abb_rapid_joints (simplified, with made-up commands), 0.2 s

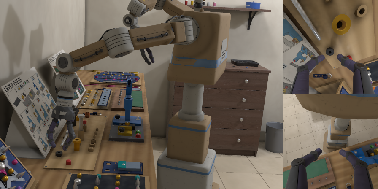R joints 118 2 -111 93 -70 58 90, 256 -80 280, -51 -2 -86, -1 100 -1, 47, tips 0 -33 146, 0 32 146. L joints 80 60 -109 60 -63 -3 88, 372 611 44, 1 20 -98, -100 9 1, 32, tips 0 25 146, 0 -24 146. Torso joints 602. Base. Camera -293 1686 562, 31 -92 -24, -94 -33 5
T_ROB_R: MoveAbsJ [118.4,1.7,-111.1,92.6,-69.6,57.7,89.5], v10, fine, tool0;
T_ROB_R: g_MoveTo 47.5;
T_ROB_R: Set_thumb [0.0,-32.5,146.0];
T_ROB_R: Set_index [0.0,31.6,146.5];
T_ROB_L: MoveAbsJ [79.9,60.0,-108.5,60.2,-63.0,-3.2,88.0], v10, fine, tool0;
T_ROB_L: g_MoveTo 32.2;
T_ROB_L: Set_thumb [0.0,24.8,146.1];
T_ROB_L: Set_index [0.0,-24.0,146.4];
Set_torso [602.3];
Set_base [0.0,0.0,0.0];

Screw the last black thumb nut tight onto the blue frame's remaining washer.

T_ROB_R: g_MoveTo 47.7;
T_ROB_R: Set_thumb [0.0,-32.7,146.0];
T_ROB_R: Set_index [0.0,31.2,146.5];
T_ROB_L: MoveAbsJ [77.1,58.4,-108.4,58.3,-60.6,-3.2,88.7], v60, fine, tool0;
T_ROB_L: g_MoveTo 32.5;
T_ROB_L: Set_thumb [0.0,25.0,146.2];
T_ROB_L: Set_index [0.0,-24.1,146.4];
Set_base [0.0,0.1,0.0];
